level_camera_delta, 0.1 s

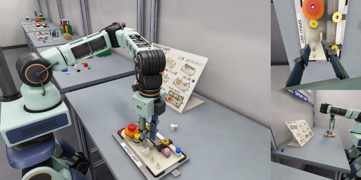R 41 436 459, 0 100 0, 69 0 72, 39. Base. Camera 525, -1 47 88, 100 1 0

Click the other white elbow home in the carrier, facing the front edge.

R517496517500460500509
